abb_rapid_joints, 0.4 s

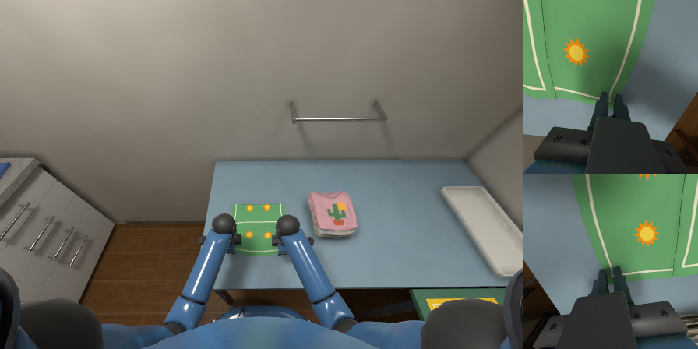R joints -24 -4 101 0 -97 -67, 382 -84 14, 0 0 -100, 100 0 0, 15. L joints -17 -6 102 0 -97 -73, 387 122 14, 0 0 -100, -100 0 0, 15. Torso joints 737. Base. Head 0 52. Camera 104 0 857, 62 0 -78, 0 -100 0
T_ROB_R: MoveAbsJ [-23.5,-4.1,100.7,0.0,-96.7,-66.5], vmax, fine, tool0;
T_ROB_R: g_MoveTo 14.6;
T_ROB_L: MoveAbsJ [-17.0,-5.6,102.2,-0.2,-96.5,-72.9], vmax, fine, tool0;
T_ROB_L: g_MoveTo 14.5;
Set_torso [737.0];
Set_base [0.0,0.0,0.0];
Set_head [0.0,51.6];

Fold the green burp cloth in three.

T_ROB_R: MoveAbsJ [-23.1,-3.1,99.4,0.2,-96.8,-67.0], vmax, fine, tool0;
T_ROB_R: g_MoveTo 4.2;
T_ROB_L: MoveAbsJ [-16.7,-4.8,101.0,-0.2,-96.0,-73.2], vmax, fine, tool0;
T_ROB_L: g_MoveTo 0.8;
Set_base [0.0,0.1,0.0];
Set_head [0.0,51.8];
